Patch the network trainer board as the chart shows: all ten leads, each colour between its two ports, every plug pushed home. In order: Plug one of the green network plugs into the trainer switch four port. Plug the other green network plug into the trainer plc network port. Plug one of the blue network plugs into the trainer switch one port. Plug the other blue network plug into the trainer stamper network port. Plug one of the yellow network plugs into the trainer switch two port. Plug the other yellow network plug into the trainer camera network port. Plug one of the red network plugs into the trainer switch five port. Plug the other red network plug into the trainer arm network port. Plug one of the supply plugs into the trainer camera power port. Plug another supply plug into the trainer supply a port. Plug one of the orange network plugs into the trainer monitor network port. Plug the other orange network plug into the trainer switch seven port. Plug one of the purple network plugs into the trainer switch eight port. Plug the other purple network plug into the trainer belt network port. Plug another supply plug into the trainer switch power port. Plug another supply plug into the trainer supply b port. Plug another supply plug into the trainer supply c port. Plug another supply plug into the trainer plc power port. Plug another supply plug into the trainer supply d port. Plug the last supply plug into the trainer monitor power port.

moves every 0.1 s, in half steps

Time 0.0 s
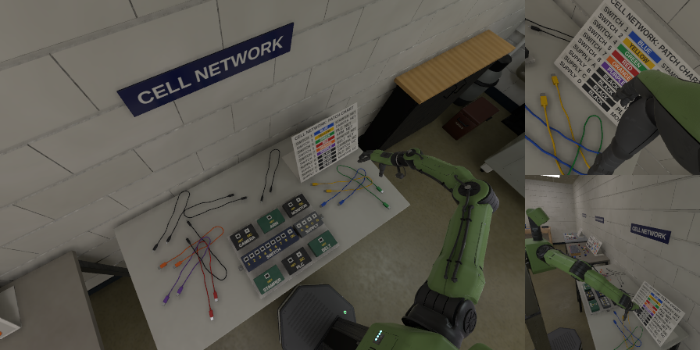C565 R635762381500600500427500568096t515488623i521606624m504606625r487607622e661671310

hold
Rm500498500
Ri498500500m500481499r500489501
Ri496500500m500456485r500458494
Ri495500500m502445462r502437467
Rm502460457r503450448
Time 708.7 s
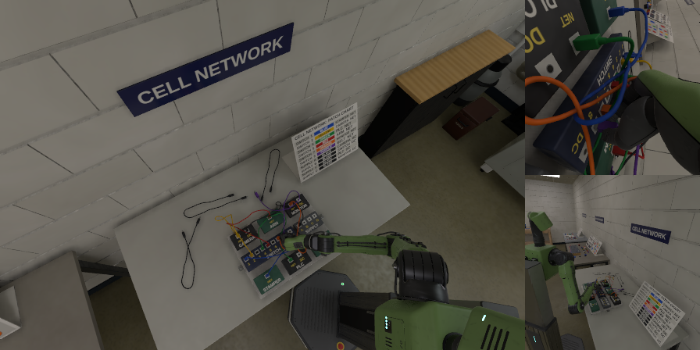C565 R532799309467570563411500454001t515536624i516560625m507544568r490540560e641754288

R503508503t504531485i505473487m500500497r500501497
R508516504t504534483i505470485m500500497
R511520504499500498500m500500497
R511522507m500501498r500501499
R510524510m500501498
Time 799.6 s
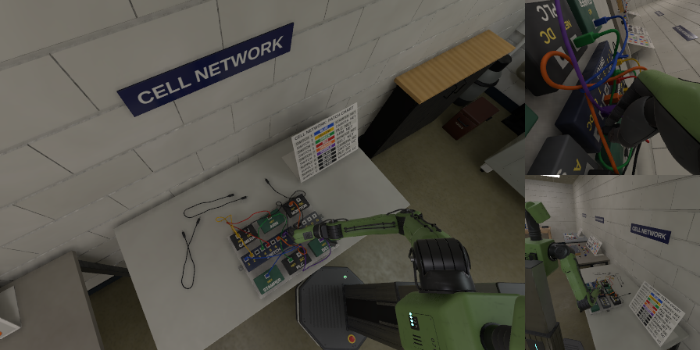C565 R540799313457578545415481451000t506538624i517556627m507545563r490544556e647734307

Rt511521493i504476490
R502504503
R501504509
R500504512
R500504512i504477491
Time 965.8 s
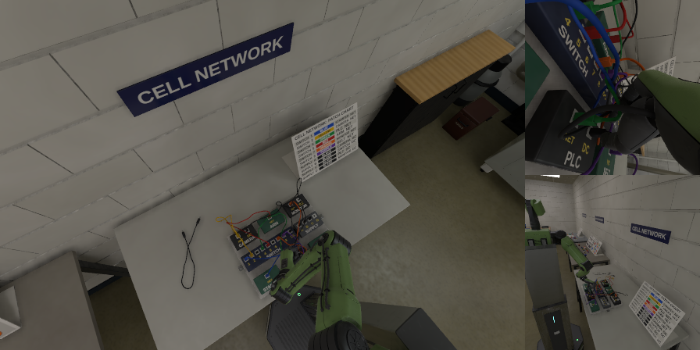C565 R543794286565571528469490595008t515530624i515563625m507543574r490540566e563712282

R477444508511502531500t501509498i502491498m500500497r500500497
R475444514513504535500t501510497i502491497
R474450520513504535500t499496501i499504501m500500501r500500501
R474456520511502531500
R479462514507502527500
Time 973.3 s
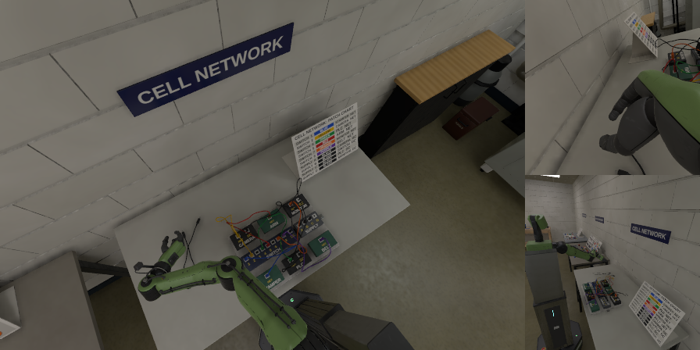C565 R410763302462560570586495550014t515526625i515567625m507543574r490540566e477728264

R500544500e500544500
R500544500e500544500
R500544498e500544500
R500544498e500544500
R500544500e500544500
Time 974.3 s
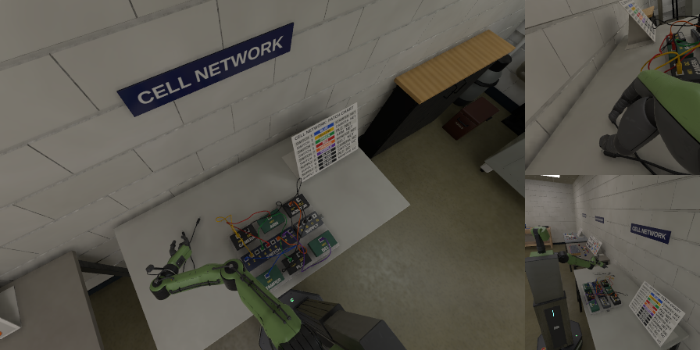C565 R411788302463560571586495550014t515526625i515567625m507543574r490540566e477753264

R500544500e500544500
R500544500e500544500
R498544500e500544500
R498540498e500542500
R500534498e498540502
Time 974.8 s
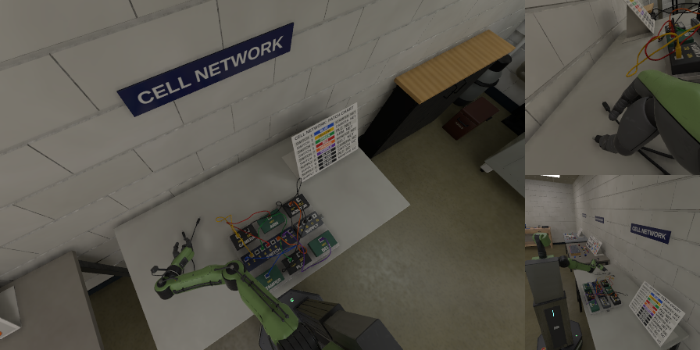C565 R410800302463560571586495550014t515526625i515567625m507543574r490540566e477765264

R500524500e498530502
R500514500e500518500
R500506500
hold
hold
hold
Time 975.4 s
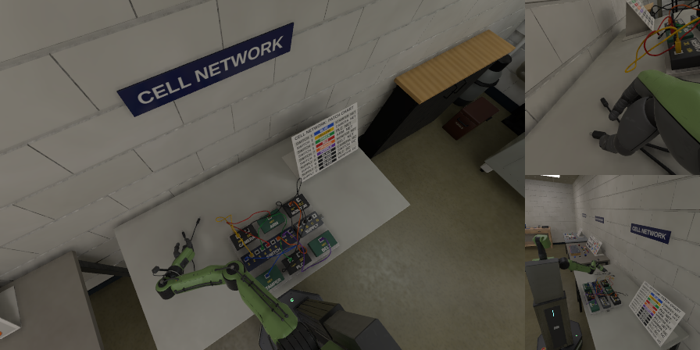C565 R410803302463560571587495550014t515526625i515567625m507543574r490540566e477769264

R497506514496504500500
R491512527490510497500
R491516533486512497500
R493520531486510497500
R498522524486508499500
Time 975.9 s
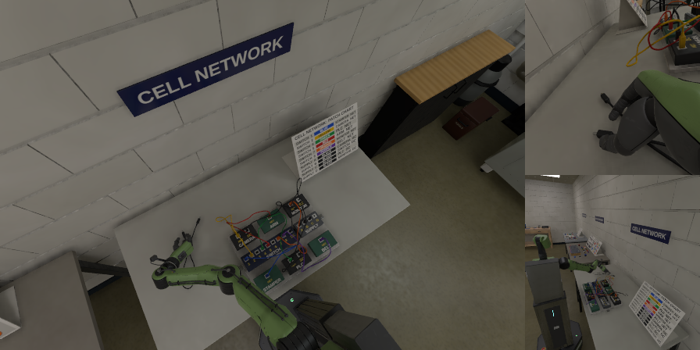C565 R409807310470568567590498543014t515526625i515567625m507543574r490540566e472768260

R500522518488506499500
R499522514492502499500
R499520510496498500500
R500516504498498500500
R500512502
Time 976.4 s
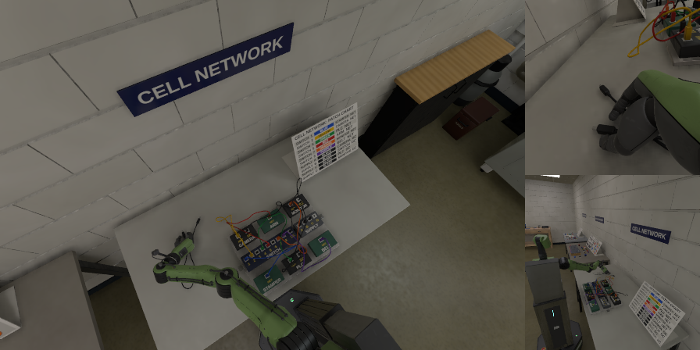C565 R409812312471572563591500542014t515526625i515567625m507543574r490540566e470768257

hold
hold
R500502500500500500500t500506500i500497500
Ri500496500
Rt500506500i500496500
Rt499505500i500496500
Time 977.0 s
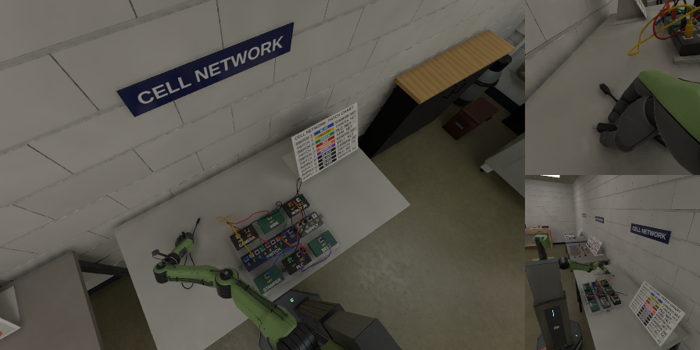C565 R409813312470572563591500542007t516532625i515564625m507543574r490540566e470768257

Rt499505500i500496500
Rt498505499i500495500
Rt499506499i501495500
Rt499502499i500499499
Rt500506498i501494498m500500499r500500499
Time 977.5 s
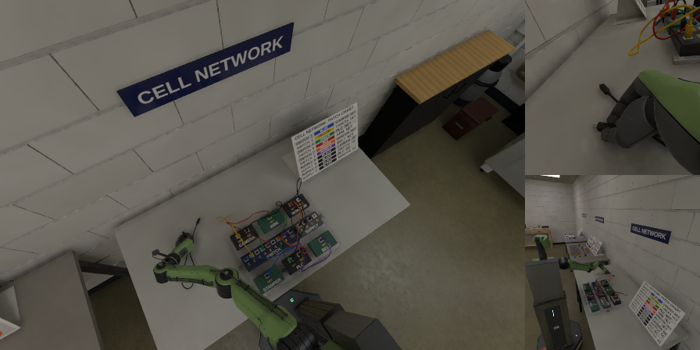C565 R409813312471572563591500542001t516536625i516560626m507543574r490540566e470768257

Rt500511496i501490496m500500497r500500497
Rt500507498i501494498
Rm500500497r500500497
R500500500m500500497r500500497
Rm500500497
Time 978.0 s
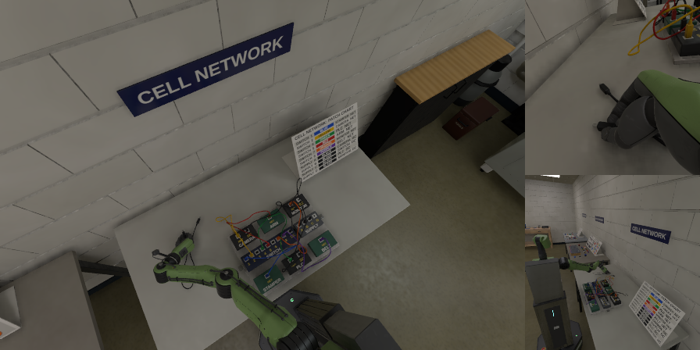C565 R409813312471572563591500542000t516537624i516560625m507544570r490541561e470768257

Rm500500497r500500497
hold
R500496500m500500497r500501498
R500488500e500488500
R500476500e500476500
R500468500e500468500
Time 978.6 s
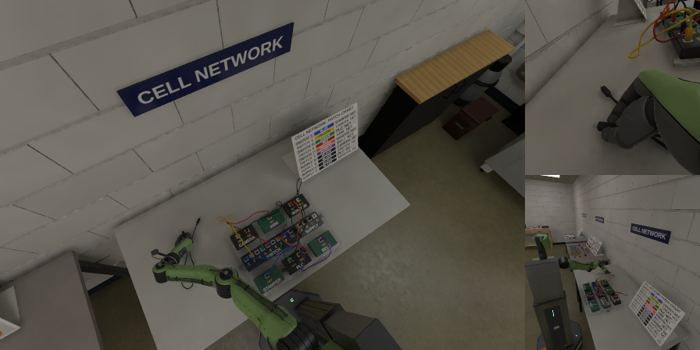C565 R409810313471572563591500542000t516537624i516560625m507544566r490542558e470765257

R502462500e500464500
R500454500e500458502
R500450500e500456502
R500450500e500456502
R502454500e500456500
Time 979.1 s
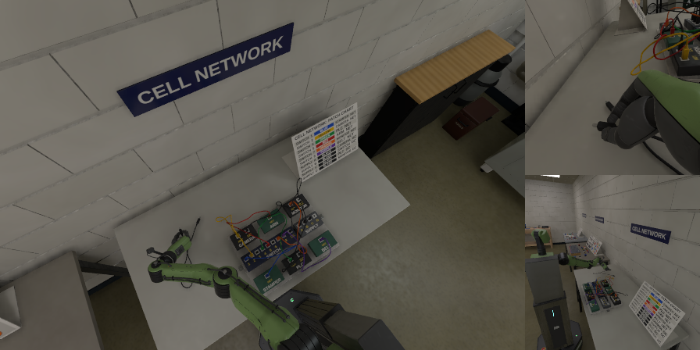C565 R409798313471572563591500542000t516537624i516560625m507544565r490542558e470754257

R502456498e500456500
R502456498e500456500
R500454500e500456500
R500454500e500456500
R502454500e500456500
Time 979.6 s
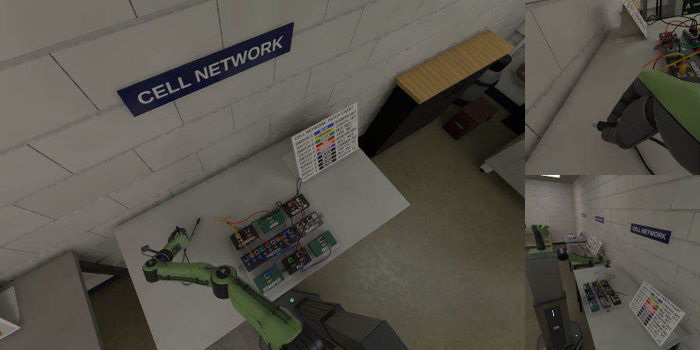C565 R409785313471572563591500542000t516537624i516560625m507544565r490542558e470741257

R502454500e500456500
R502454500e500456500
R500454498e500456500
R500454498e500456500
R500454498e500456500
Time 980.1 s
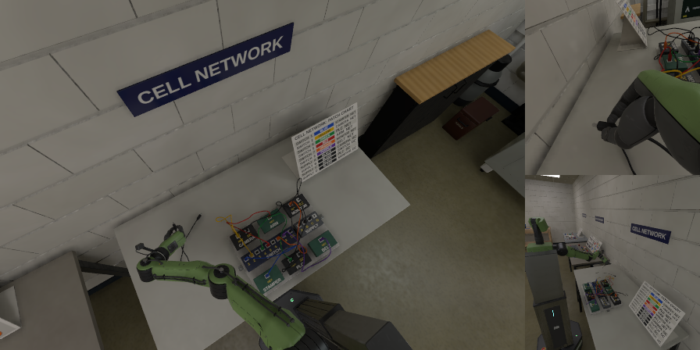C565 R409773313471572563591500542000t516537624i516560625m507544565r490542558e470729257

R502456500e500456500
R502454500e500456500
R502452500e500456500
R500452500e500456500
R500456500e500456500
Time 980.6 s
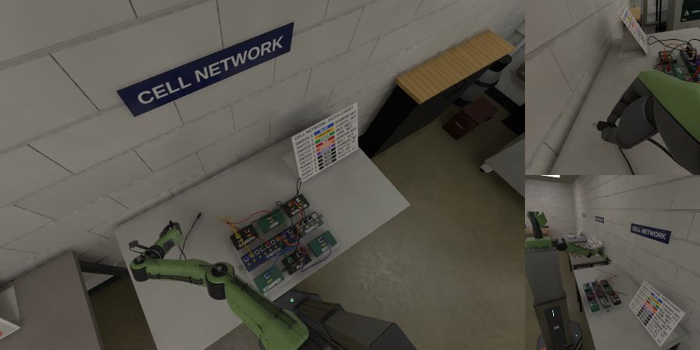C565 R409760313471572563591500542000t516537624i516560625m507544565r490542558e470716257

R502456498e500456500
R502454498e500456500
R500454500t501506498r500501500e500456500
R500460500e500458500
R502468500e500462498
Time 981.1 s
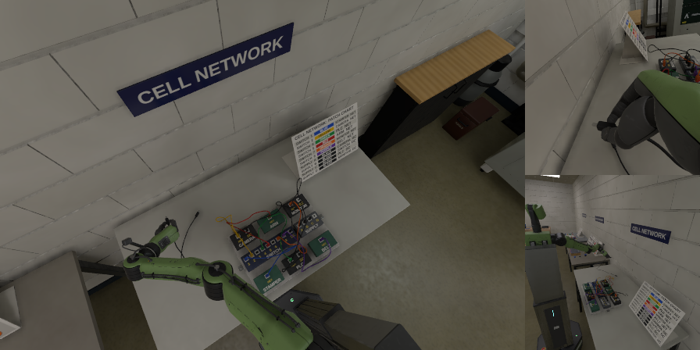C565 R409749313471572563591500542000t516537624i516560625m507544565r490542558e470704257

R502476498e500470498
R500484498e500482500
hold
hold
hold
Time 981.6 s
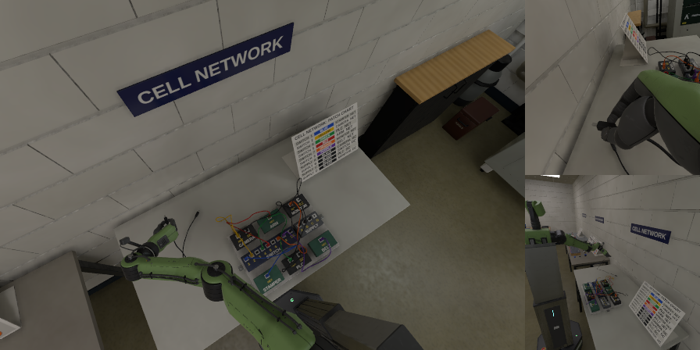C565 R409745312471572563591500542000t516537624i516560625m507544565r490542558e470700257

hold
hold
hold
R490482499500498502500i501493498
R478464498501496506500t501507498m500501499r500500499
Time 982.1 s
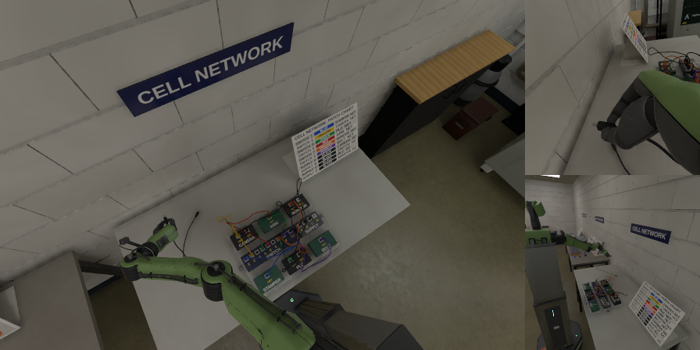C565 R408744312470572563590501543000t516537624i516559625m507544565r490542558e470700257

R470446495501492508500
R465434493501490510500
R457420490503488514500
R453412489502486516500
R453408487502484516500
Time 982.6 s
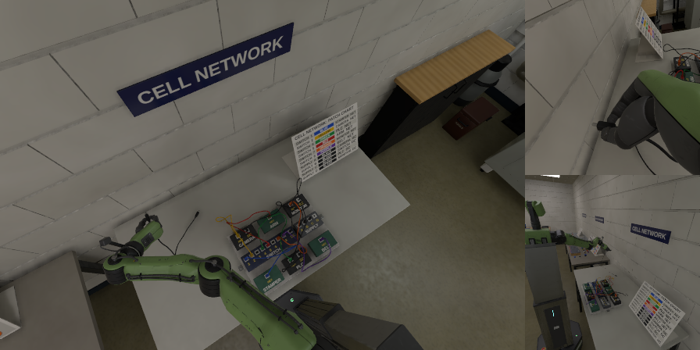C565 R397725310456567560585510552001t517537624i516559625m507545565r490542557e468693260

R453408485500484518500
R456408482500484518500
R458410482500482518500
R460416482500482518500
R462420482500482518500
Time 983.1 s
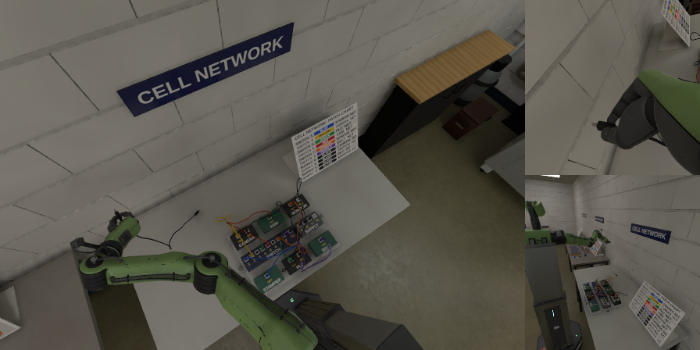C565 R384700306437558552573523564000t517537624i516559625m507545565r490542557e466685262

R464428482500482518500i501492498m500500499r500500499
R465434485500482518500i501493498
R467442485500484516500
R471448485501486514500
R475454488501486514500
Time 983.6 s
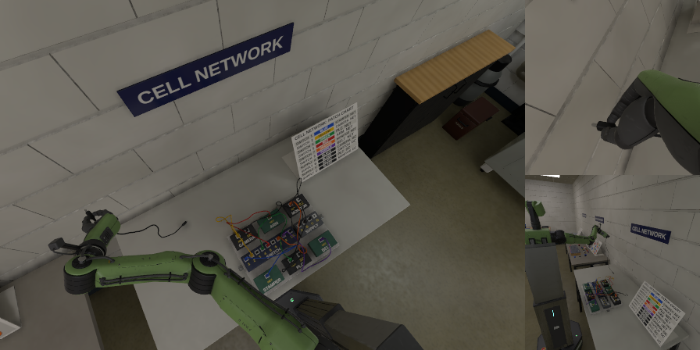C565 R375683301422547541558533574000t517537624i516559625m507545564r490542556e464681262

R479458490501488512500
R483464490501490510500
R487470491501492508500
R489476493501494508500
R492480495499494506500
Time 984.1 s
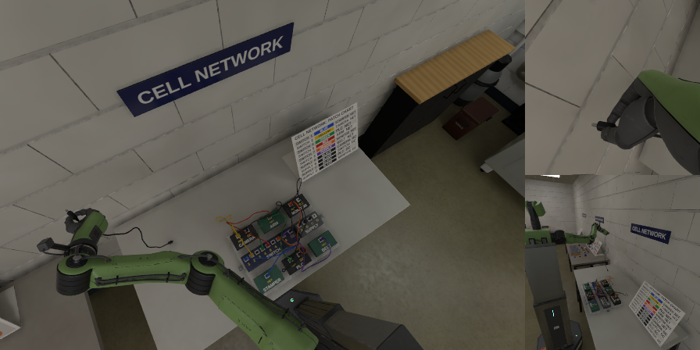C565 R370673298415539534549537579000t517537624i516559625m507545564r490542556e463679261

R496488498
hold
hold
hold
hold
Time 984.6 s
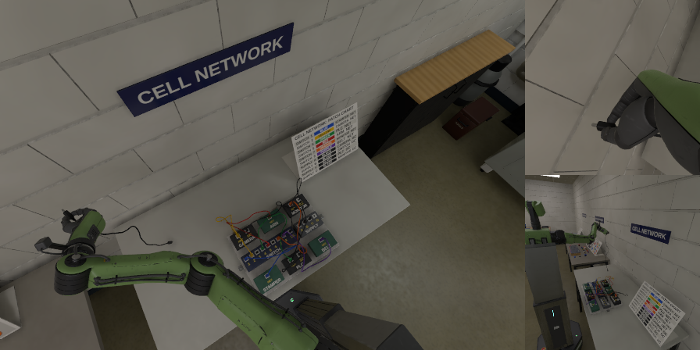C565 R369672298414538533547538580000t517537624i516559625m507545564r490542556e463679261

hold
hold
hold
hold
hold
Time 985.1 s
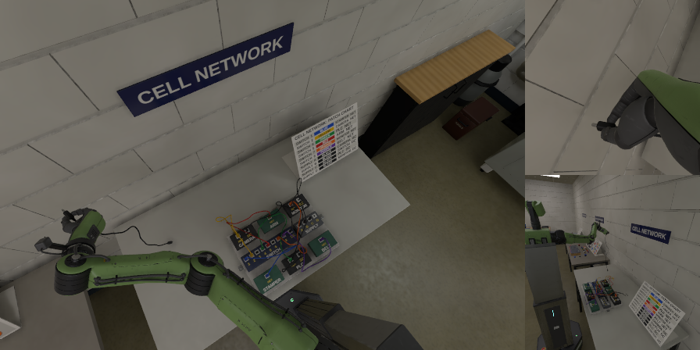C565 R369672298414538533547538580000t517537624i516559625m507545564r490542556e463679261

hold
hold
hold
hold
hold
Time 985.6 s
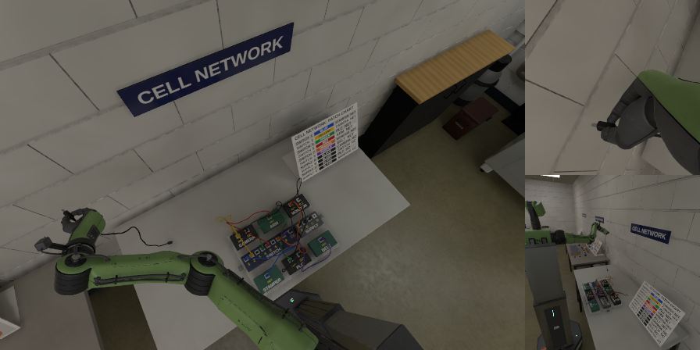C565 R369672298414538533547538580000t517537624i516559625m507545564r490542556e463679261

hold
hold
hold
hold
hold
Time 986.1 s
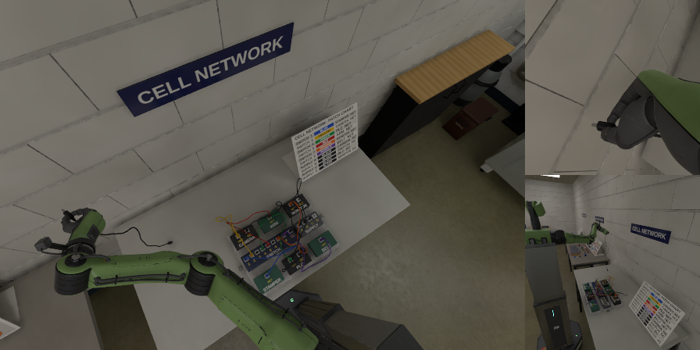C565 R369672298414538533547538580000t517537624i516559625m507545564r490542556e463679261

hold
hold
hold
hold
hold
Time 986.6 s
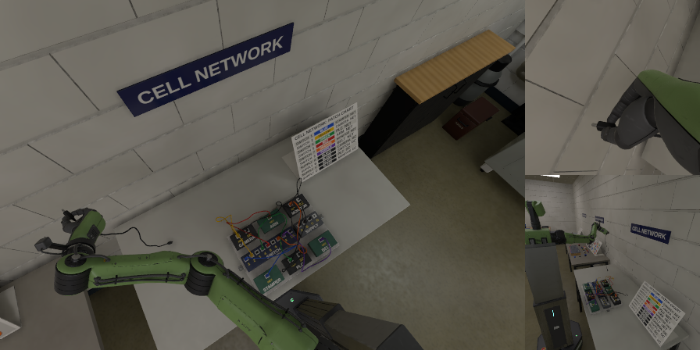C565 R369672298414538533547538580000t517537624i516559625m507545564r490542556e463679261

hold
hold
hold
hold
hold
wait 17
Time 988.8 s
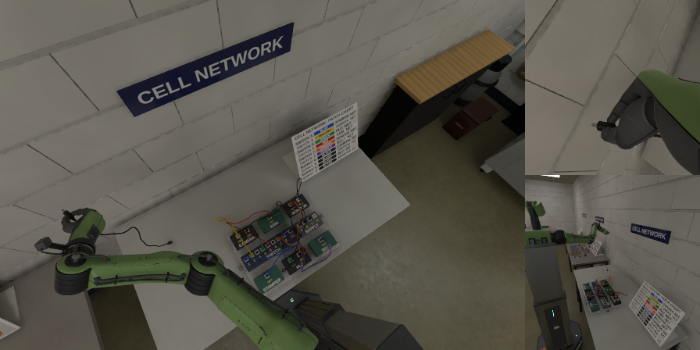C565 R369672298414538533547538580000t517537624i516559625m507545564r490542556e463679261

B495500498
B486500493
B476500488
B466501483
B457501478
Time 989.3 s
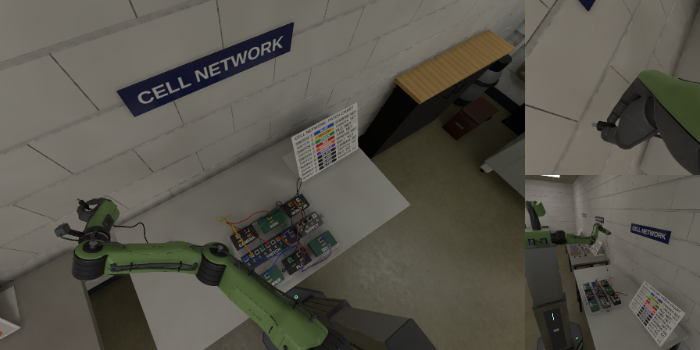C565 R380672309415539536550537578000t517537624i516559625m507545564r490542556e474679270

R510496507 B449501475
B443501473
B439502470
R502498500500500500500 B435502468
B433502468
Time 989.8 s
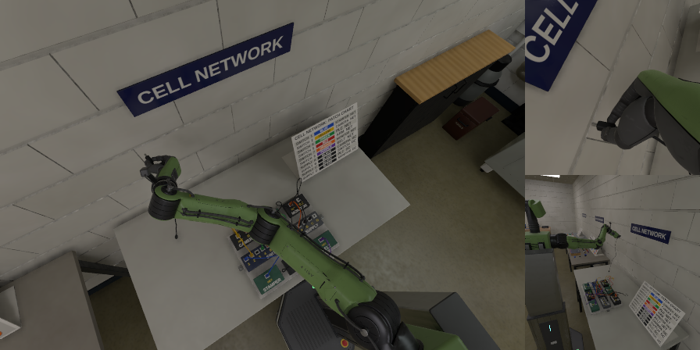C565 R422672346419538545558538572000t517537624i516559625m507545564r490542556e510678296

B432502467
B433502467
B435502469
R500498496 B439502471
B446502474
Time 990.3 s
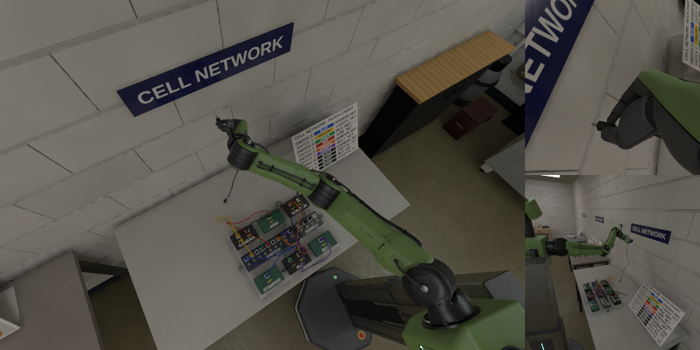C565 R474672381425538554566538565000t517537624i516559625m507545564r490542556e555678320

B453501478
Rt500506498i501492497 B460501482
R492502491 B469501485
B479501490
B489500496
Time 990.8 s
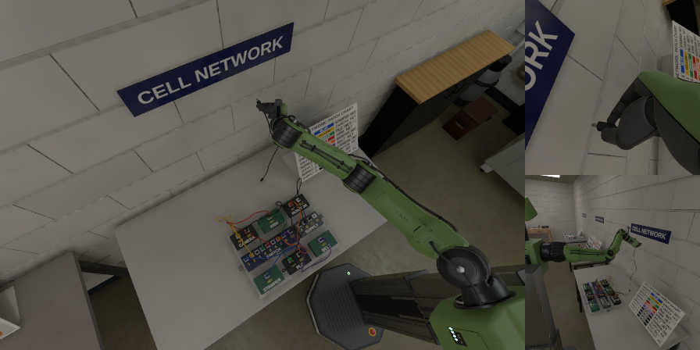C565 R505672397429538559570538560001t516536624i516559625m507545564r490542556e581678331

hold
hold
hold
hold
hold
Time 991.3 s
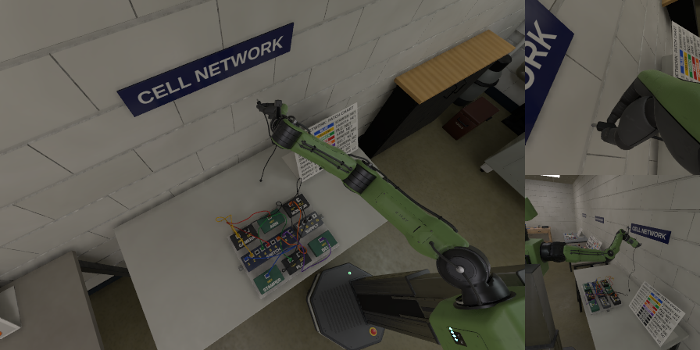C565 R504672397429539559571538560001t516536624i516558625m507545564r490542556e582679331

hold
hold
hold
hold
hold
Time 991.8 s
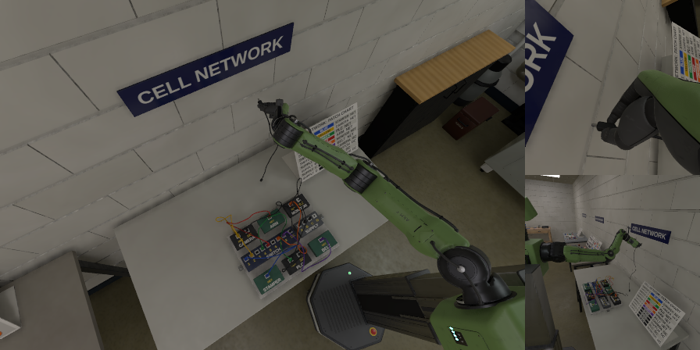C565 R505672397429538559571538560001t516536624i516558625m507545564r490542556e582679332

hold
hold
hold
Rt502508498i501494498
hold
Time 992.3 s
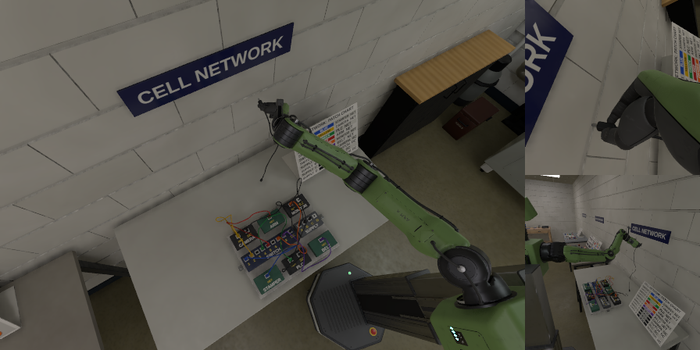C565 R505672397429538559571538560001t516536624i516559625m507545564r490542556e582679332

hold
hold
hold
hold
hold
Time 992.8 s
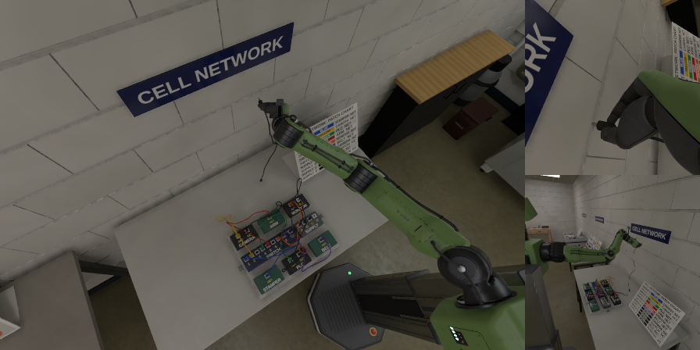C565 R505672397429538559571538560001t517536624i516559625m507545564r490542556e582679332

hold
hold
hold
hold
hold
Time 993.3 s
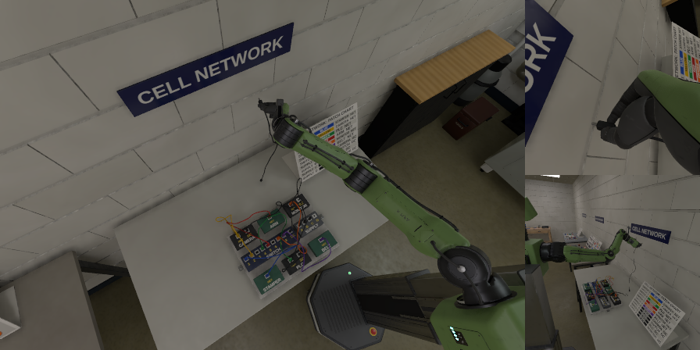C565 R505672397429538559571538560001t517536624i516559625m507545564r490542556e582679332

hold
Rt500506498i501493498
hold
hold
hold
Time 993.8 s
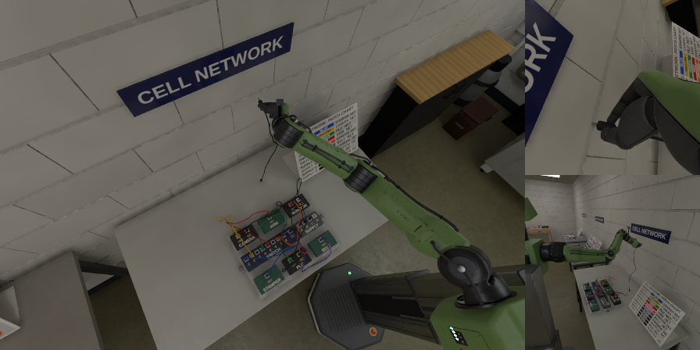C565 R505672397429538559571538560001t517536624i516559625m507545564r490542556e582679332

hold
hold
hold
hold
hold
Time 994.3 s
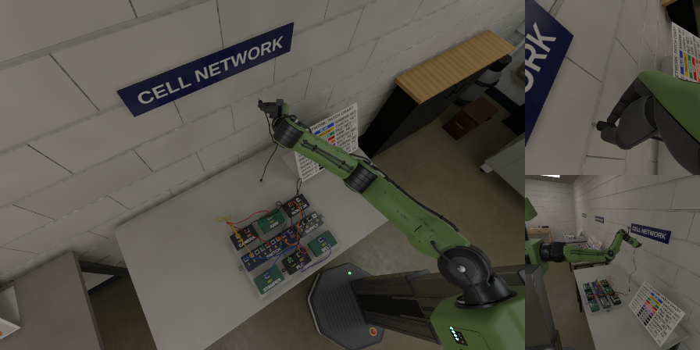C565 R505672397429538559571538560001t517536624i516559625m507545564r490542556e582679332

hold
hold
hold
hold
hold
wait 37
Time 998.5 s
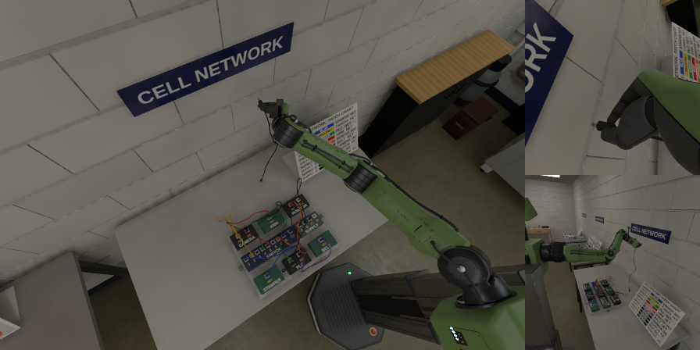C565 R505672397429538559571538560001t517536624i516559625m507545564r490542556e582679332

hold
hold
hold
hold
hold
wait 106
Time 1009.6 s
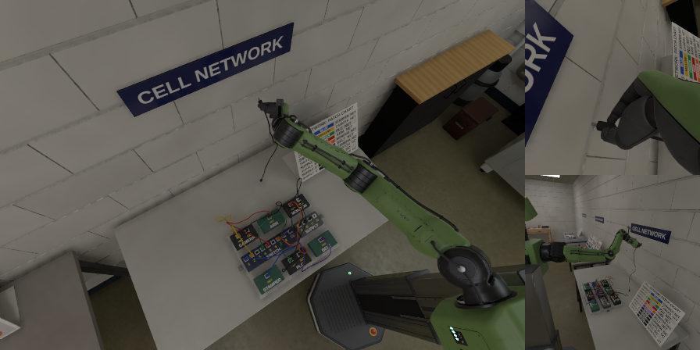C565 R505672397429538559571538560001t517536624i516559625m507545564r490542556e582679332

hold
hold
hold
hold
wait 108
R496510491508498498500
